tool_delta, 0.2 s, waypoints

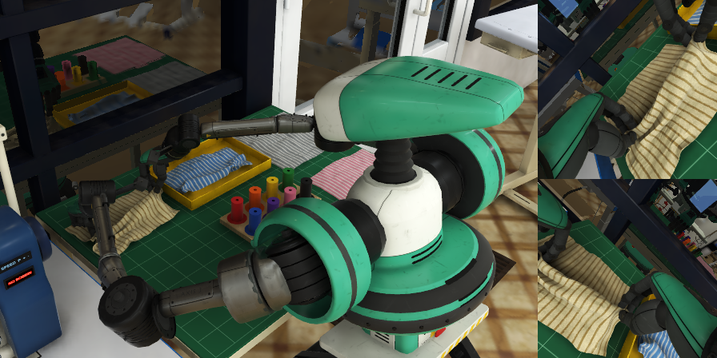R -250 904 1254, 0 100 1, -83 -1 55, 0, tips 15 41 123, 23 54 125, 6 53 124, -10 43 56, -22 42 51. L -366 945 1120, 0 100 1, 54 1 -84, 0, tips 17 -40 123, 24 -54 125, 6 -54 124, -10 -43 56, -22 -42 51. Base. Camera 1764, 2 57 82, 100 -4 0

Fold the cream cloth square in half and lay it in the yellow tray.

R500500500500500500500t502517493i498491497m499492496r499500501l500500500 L500500495500500500501t501485493i497510496m500508496r500500500l501501500 B500500500
